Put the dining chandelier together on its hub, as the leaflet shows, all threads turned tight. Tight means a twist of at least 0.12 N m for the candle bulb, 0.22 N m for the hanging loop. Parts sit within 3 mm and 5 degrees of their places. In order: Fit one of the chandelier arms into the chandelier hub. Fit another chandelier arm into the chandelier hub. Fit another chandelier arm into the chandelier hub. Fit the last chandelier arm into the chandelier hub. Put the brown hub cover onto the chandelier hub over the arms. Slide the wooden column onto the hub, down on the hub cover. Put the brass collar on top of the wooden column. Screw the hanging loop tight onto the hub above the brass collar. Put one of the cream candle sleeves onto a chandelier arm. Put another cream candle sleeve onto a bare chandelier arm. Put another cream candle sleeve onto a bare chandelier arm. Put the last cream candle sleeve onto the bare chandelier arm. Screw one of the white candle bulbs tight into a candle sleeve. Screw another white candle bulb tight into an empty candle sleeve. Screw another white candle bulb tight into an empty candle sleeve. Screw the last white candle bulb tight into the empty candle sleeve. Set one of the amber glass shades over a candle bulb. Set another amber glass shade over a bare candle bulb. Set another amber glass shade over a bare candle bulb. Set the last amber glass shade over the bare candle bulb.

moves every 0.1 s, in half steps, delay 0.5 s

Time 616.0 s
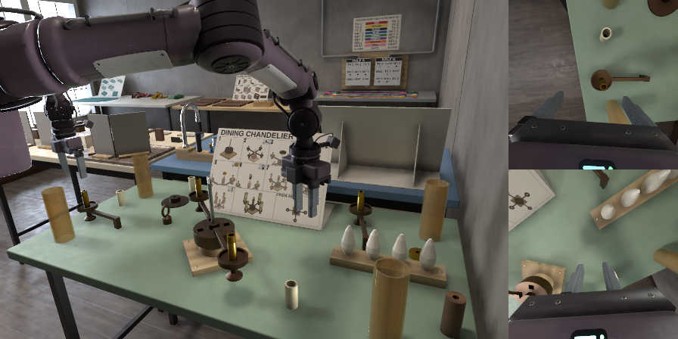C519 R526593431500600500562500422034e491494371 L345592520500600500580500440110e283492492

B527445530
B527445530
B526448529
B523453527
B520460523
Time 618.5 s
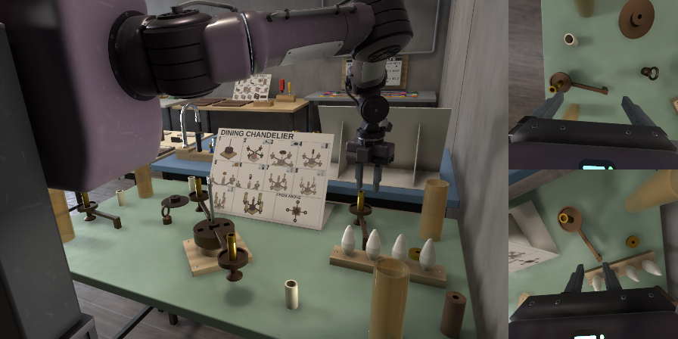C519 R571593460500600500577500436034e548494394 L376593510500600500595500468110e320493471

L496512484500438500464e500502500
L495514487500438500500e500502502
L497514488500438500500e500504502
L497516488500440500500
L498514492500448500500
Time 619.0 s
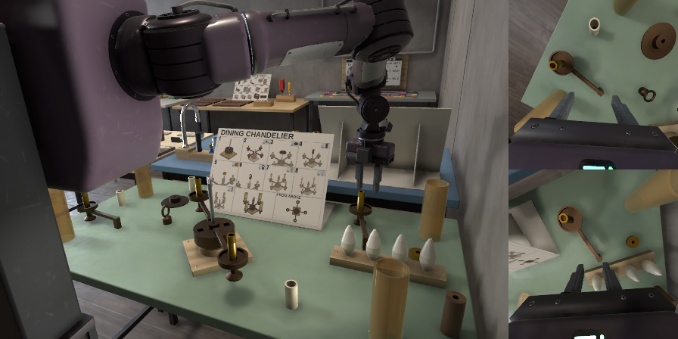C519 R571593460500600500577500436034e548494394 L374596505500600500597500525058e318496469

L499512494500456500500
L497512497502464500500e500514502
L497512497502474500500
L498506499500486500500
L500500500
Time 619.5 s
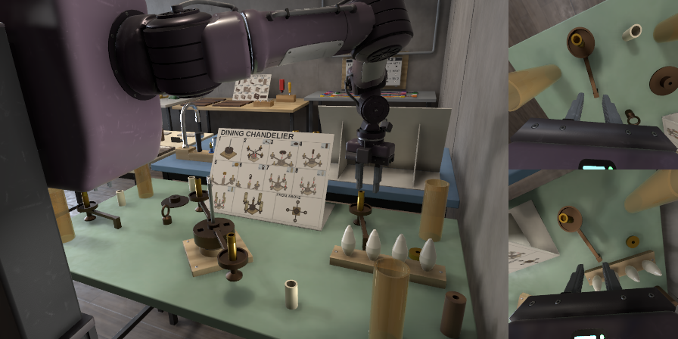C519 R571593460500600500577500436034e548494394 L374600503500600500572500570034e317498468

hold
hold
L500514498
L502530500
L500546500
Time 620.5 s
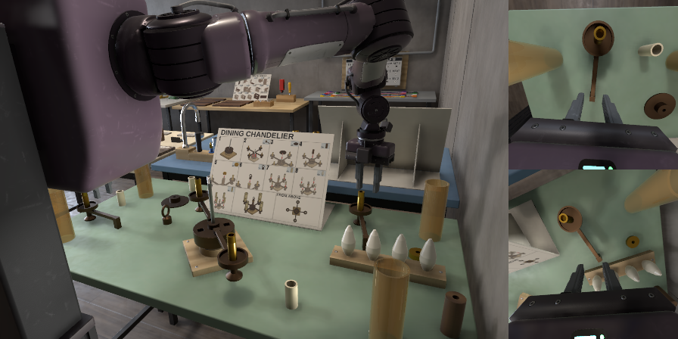C519 R571593460500600500577500436034e548494394 L374609503500600500552500585034e319501470

L498532499e513514509
L500520500
L500508498
hold
hold
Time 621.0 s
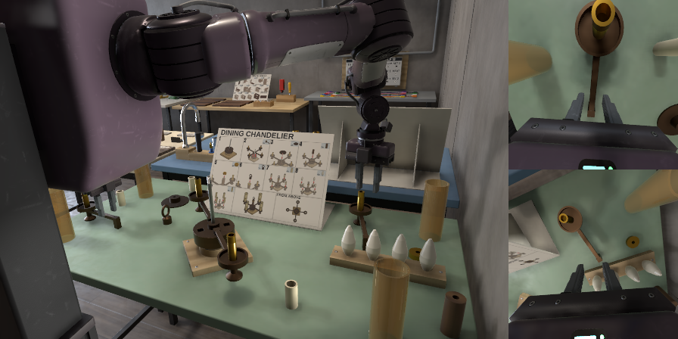C519 R571593460500600500577500436034e548494394 L374624503499600500552501585034e324508474

L500500498500500500466
hold
hold
hold
hold
L498498499
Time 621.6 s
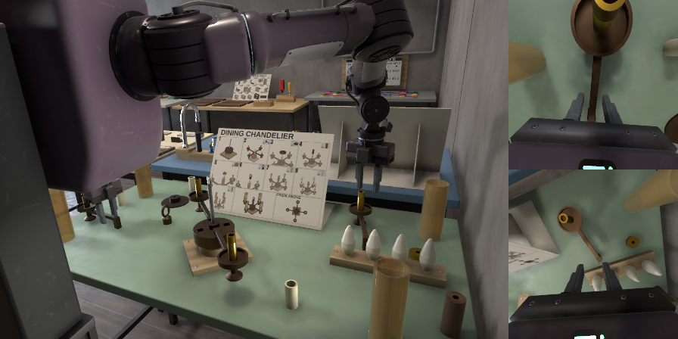C519 R571593460500600500577500436034e548494394 L374628503500600500552500585034e325509475

hold
hold
L500490498
L500478498
L508464492500496500500
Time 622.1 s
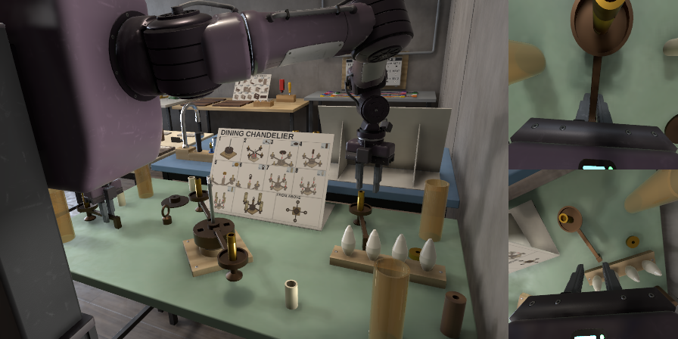C519 R571593460500600500577500436034e548494394 L374628503500600500552500585011e325509475

L524452482500492500500
L545452466502486501500
L564462451502478501500
L578470442500474500500
L584474438500472500500e550502537
L583474436500470500500
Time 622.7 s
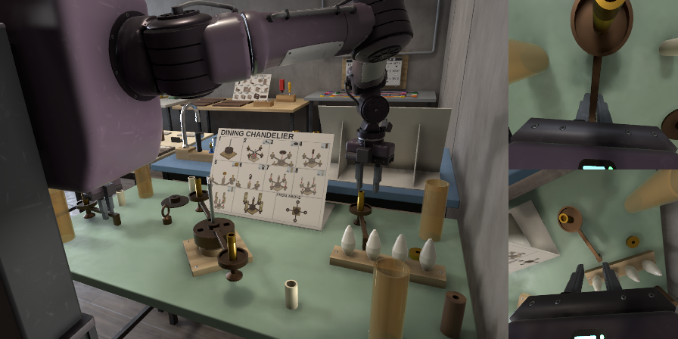C519 R571593460500600500577500436034e548494394 L375622502500600500550500586011e323507473

L583474436500470500500
L583476436498470500500
L583476436499470502500
L583476436500470502500e597508536
L585474436500470500500e606498529
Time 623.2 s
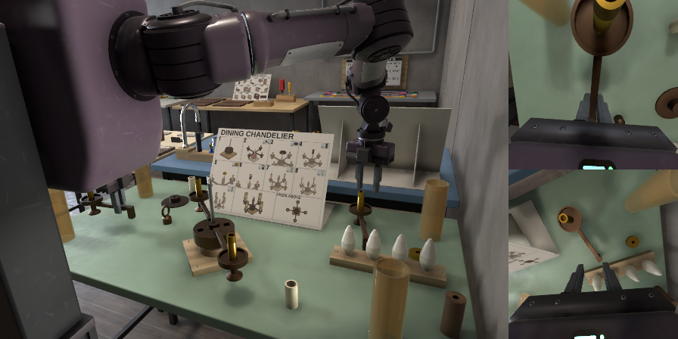C519 R571593460500600500577500436034e548494394 L395613488500600500530500595011e332508480

L585474436500470500500e619478524
L583476436500470500500e624466517
L582476439500470500500e621466505
L580476439500470500500e614472495
L572482443500474502500e608474486
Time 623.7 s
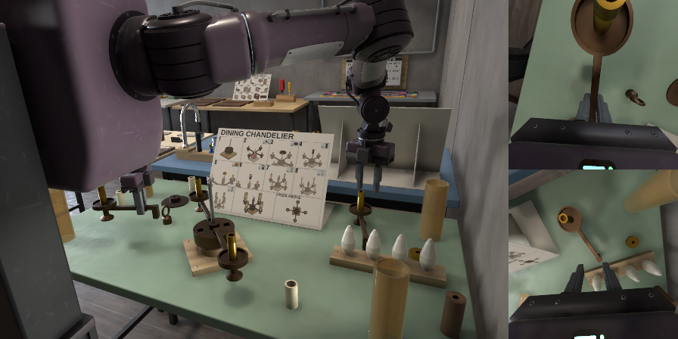C519 R571593460500600500577500436034e548494394 L418607470499600500502500600011e356510489

L562494450500482500500e588490480
L543506465498488500500e558504484
L518514483
L503516495500498500500
L500514498
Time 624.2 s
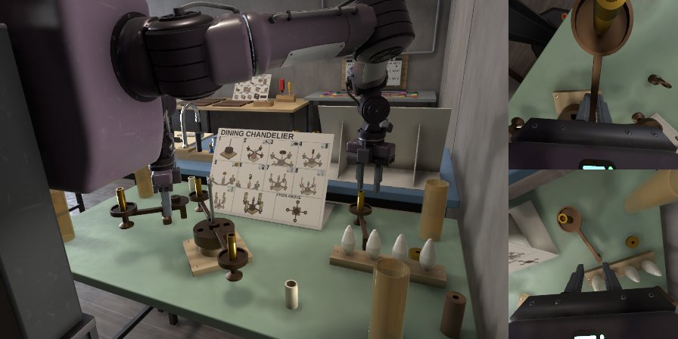C519 R571593460500600500577500436034e548494394 L442601454499600500474500597011e389502490

L499506496
L499500496
hold
hold
hold
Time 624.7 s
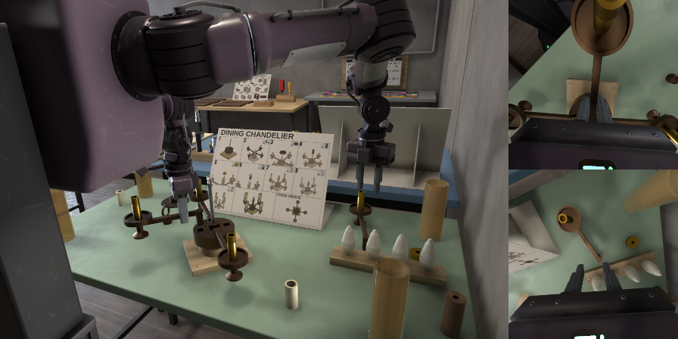C519 R571593460500600500577500436034e548494394 L450604448499600500466500594011e397504487

hold
hold
L496500499
hold
L496498501
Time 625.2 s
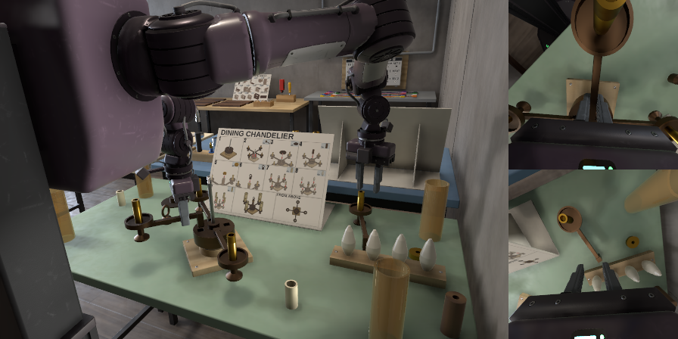C519 R571593460500600500577500436034e548494394 L450604447499600500467500594011e397504487

hold
hold
hold
L495502497
L495508497
L495510497
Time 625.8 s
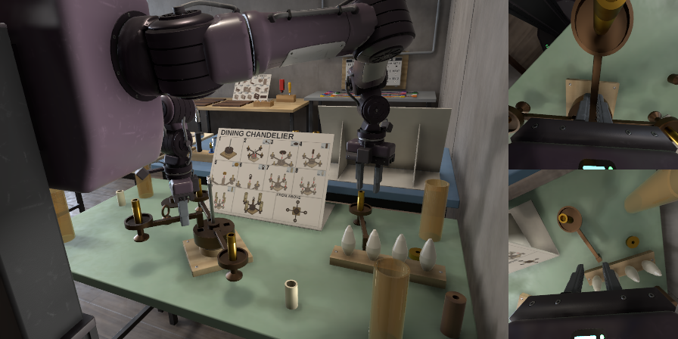C519 R571593460500600500577500436034e548494394 L450604448499600500467500594011e397504487

L498508499
L498506499
L498506499
L498506499
L498506499
hold
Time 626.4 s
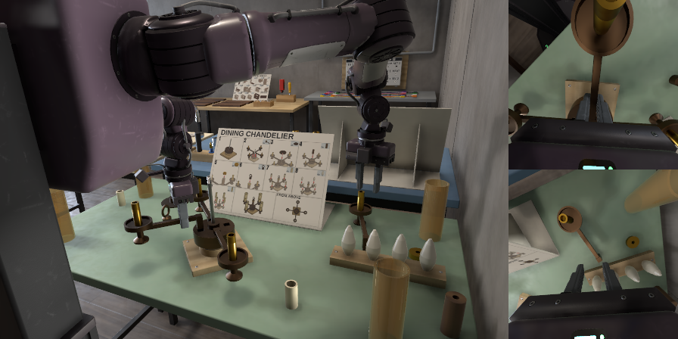C519 R571593460500600500577500436034e548494394 L450607447499600500466500594011e397506487

hold
hold
L496512499
L496524499
L498524499
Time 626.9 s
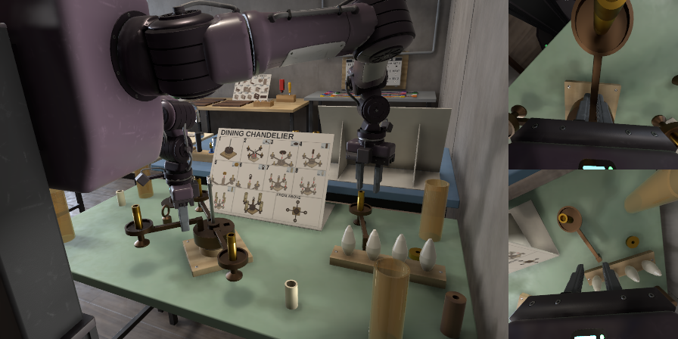C519 R571593460500600500577500436034e548494394 L450609447499600500467500594011e397507487

L498516500
L498510499
L496506499
L496504499
hold
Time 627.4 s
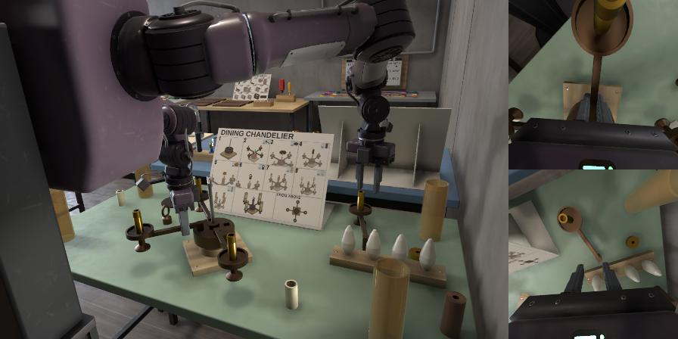C519 R571593460500600500577500436034e548494394 L450613447499600500467500594011e398510486

L498502500499498502500
hold
hold
L498498499500500500500
hold
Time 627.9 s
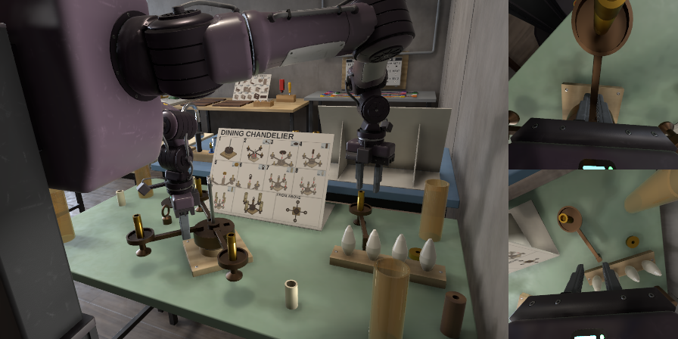C519 R571593460500600500577500436034e548494394 L449614447499600500467500594011e398511486

hold
hold
L498500499500500500523
hold
hold
hold
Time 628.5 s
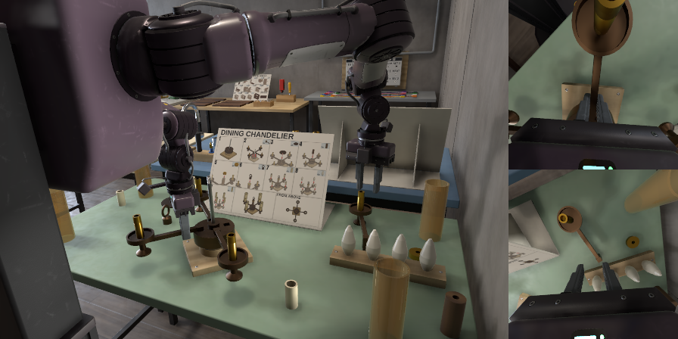C519 R571593460500600500577500436034e548494394 L449614447499600499466500594011e398511486

hold
hold
L498498499
R496504499500492500500 L498490500
R496512499500480500500 L498480500
R496518499500468500500 L496464501
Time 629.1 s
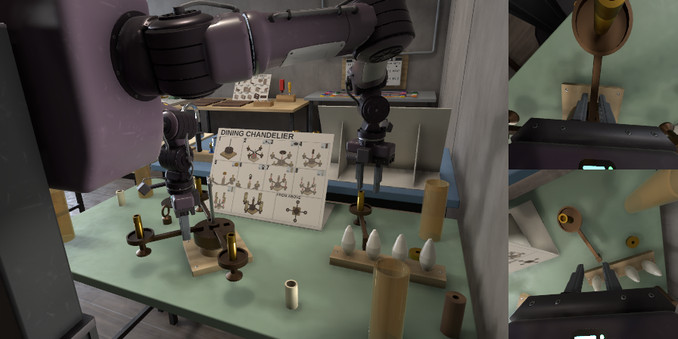C519 R571593460500600500577500436034e548494394 L450614447499600499466500594034e398511486

R496522501500460500500e499518513 L497450503
R496524499500458500500 L490450527500502500500
R495524497500460500500 L481460558500504500500
R496520499500466498500e499520511 L473480583500504500500
R496516499500474498500 L468498594500506500500
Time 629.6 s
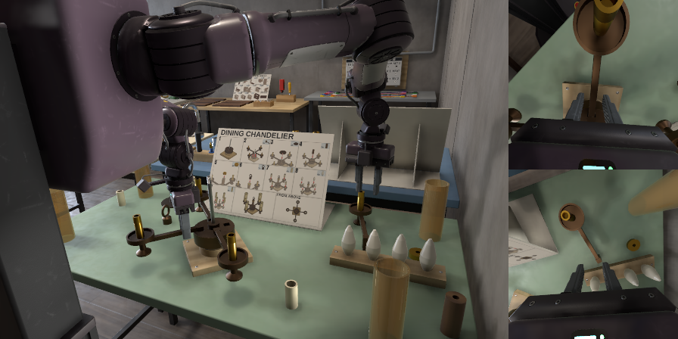C519 R571596460500600500587500451034e548495395 L449609448499600499466500594034e397509487

R498508499500484500500 L467508599500508500500e449484509
L471508598502508500500e454484507
L470510596502506500500e462492503
L468512596500506500500e469496501
L469510598500508500500e474494502
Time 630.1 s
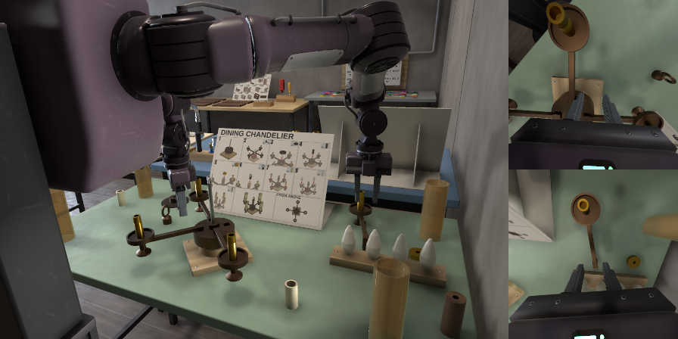C519 R571602460500600500598500479034e548499397 L445602464499600499470500595034e384501491

L469508600502508500500e482498500
R498500499 L469510598502506500500e490498500
L469510598500506500500
L471508598500508500500
L470510596502508500500
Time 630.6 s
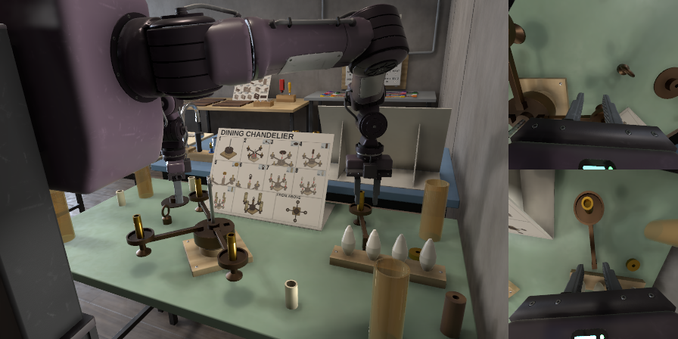C519 R571602460500600500598500481034e548499397 L437605492499600499476500597034e373498492

L468510596502506500500
L468508596500506498500
L473508589500506498500
L476506578502506500500
L478506563e540536494
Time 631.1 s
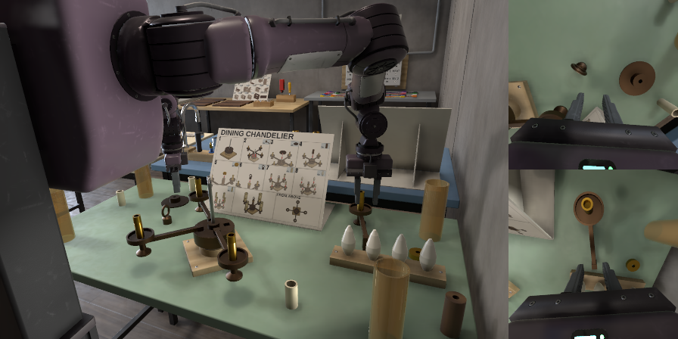C519 R571603460500600500598500481034e548499397 L429608519499600500483500599034e372499492

L482504552502502500500e539542492
L487502530
hold
L496500499
hold
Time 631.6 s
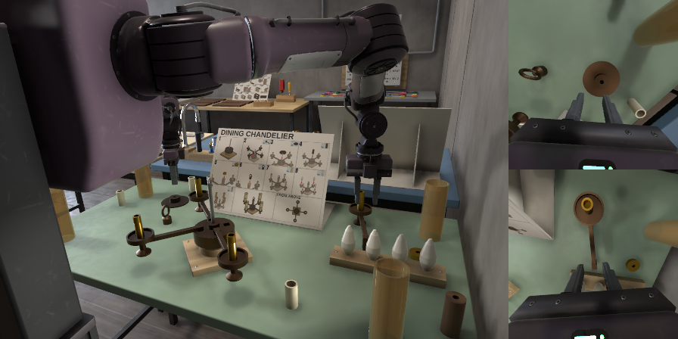C519 R571603460500600500598500481034e548499397 L422611544500600500488500599034e380505491

hold
hold
hold
L497498495
R495496497 L496496493
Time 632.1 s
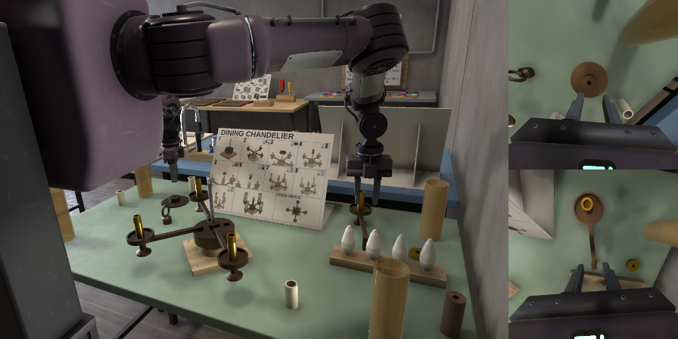C519 R571603460500600500598500481034e548499397 L421611547500600500489500599034e383508491

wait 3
R499512496 L497500497
R499530496
R498546499
R498554499
R498562499
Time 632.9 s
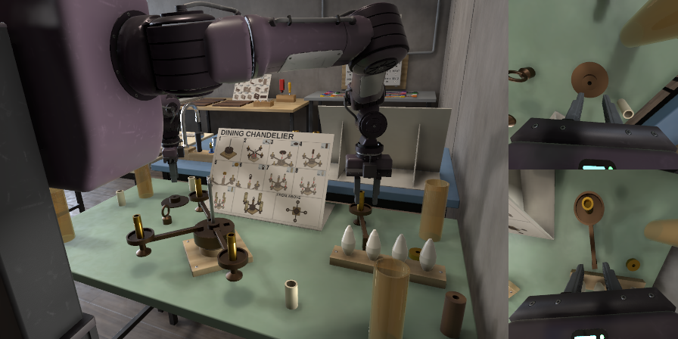C519 R571602460500600500598500481034e548499397 L421611546500600500489500599034e382508491

R496564499
R495554497
R498542499
R498530499
R498520499
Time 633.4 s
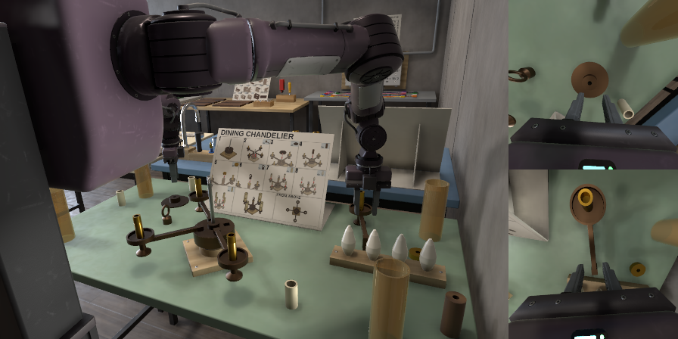C519 R571616460500600500598500481034e546506401 L421611546500600500489500599034e382508491

R497508497
hold
R498496499
hold
R498496499500500500466
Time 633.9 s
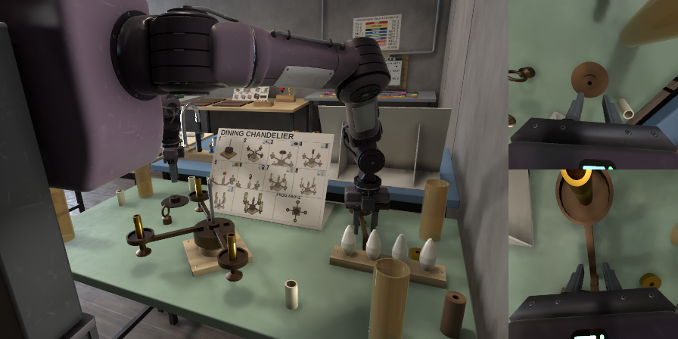C519 R571627460500600500598500481034e544513405 L421611546500600500489500599034e382508491

hold
hold
hold
hold
hold
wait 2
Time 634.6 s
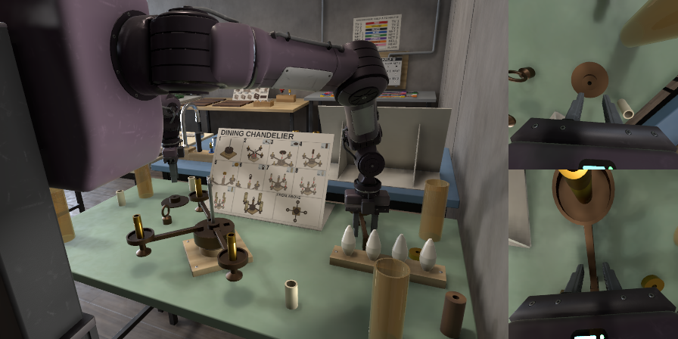C519 R571628460500600500598500481034e544513405 L421611546500600500489500599034e382508491

R498496499
R498484499
R498466499
R498444499
R497426497
R495406497502502500500
R491394498500506500500
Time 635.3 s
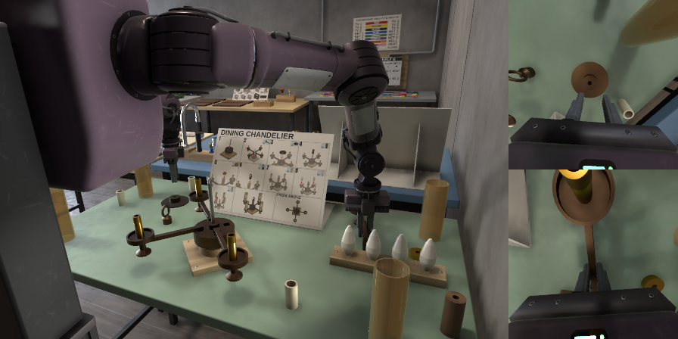C519 R571627460500600500598500481011e544512405 L421611546500600500489500599034e382508491

R473394500500516500500
R452404499500526500500
R425430498500532500500e503474481
R403458499500534500500e501484489
R388484499500536500500e500498500
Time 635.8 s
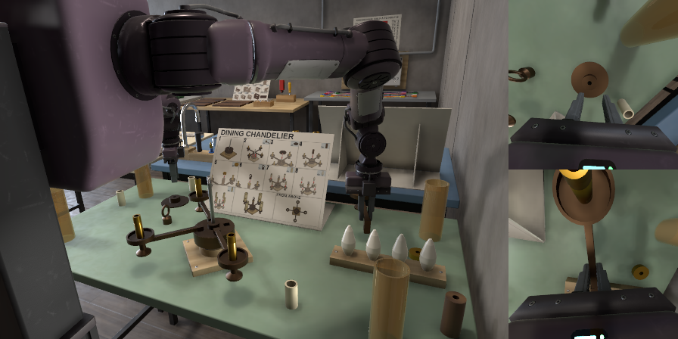C519 R571609460500600500598500480011e548501397 L421611546500600500489500599034e382508491

R386502499502536500500e497506513
R386512499500536500500
R386512499502536500500
R386510499502536500500
R388510497500538500500
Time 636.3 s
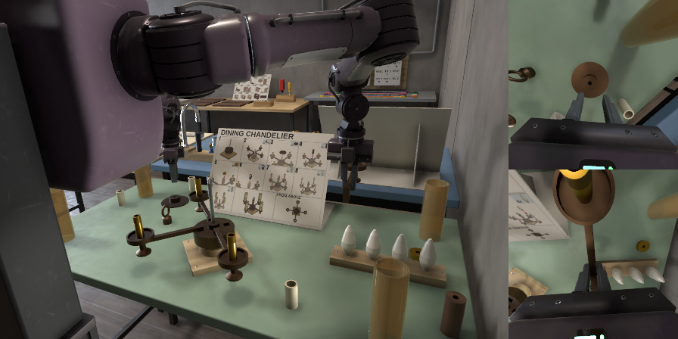C519 R553590460501600500589500455011e550495390 L421611546500600500489500599034e382508491

R388510497500538500500
R388512499502536500500e478510561 Le510506498
R389512501502536500500
R393512500502534500500
R409518498500528500500
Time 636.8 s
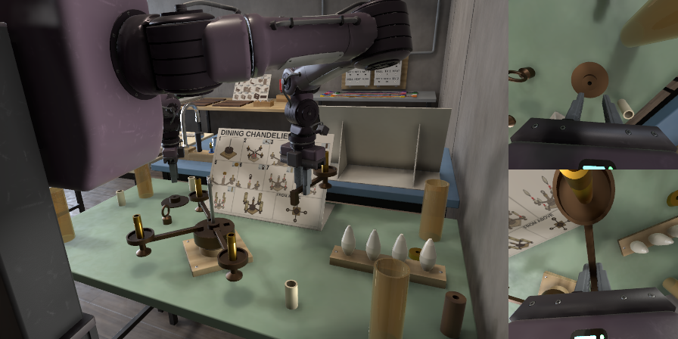C519 R522593460501600500569499427011e548499397 L421611546500600500489500599034e382508491

R429524497500520500500
R458526498502512500500
R483522498
R496516499500502500500
R500510498
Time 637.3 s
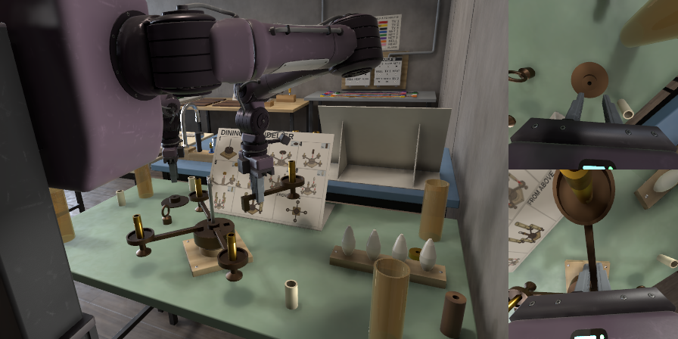C519 R493597460502600500541500409011e540503414 L421611547500600500489500599034e382508491

R500504498
hold
hold
R500496498501500498500
hold
